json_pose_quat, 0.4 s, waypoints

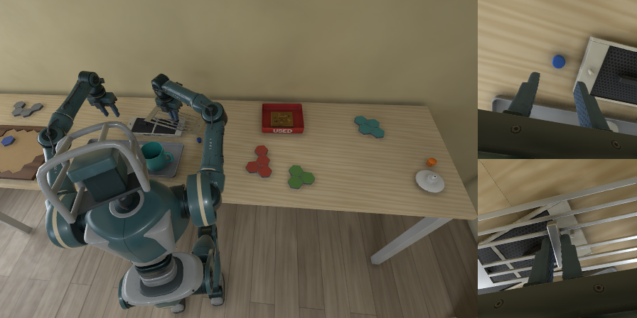R 572 -94 72, 4 -2 -100, -50 -86 0, 11. L 630 204 97, 3 0 -100, -25 -97 -1, 46. Base. Camera -361 -311 954, 58 -5 -81, -15 -99 -5
{"right": {"position": [0.572, -0.094, 0.072], "rotation": [0.004, 0.965, -0.261, 0.020], "gripper": 0.011}, "left": {"position": [0.630, 0.204, 0.097], "rotation": [0.001, -0.992, 0.127, -0.016], "gripper": 0.046}, "base": [0.000, 0.000, 0.000]}

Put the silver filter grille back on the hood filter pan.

{"right": {"position": [0.573, 0.000, 0.072], "rotation": [0.004, 0.988, -0.154, 0.018], "gripper": 0.000}}
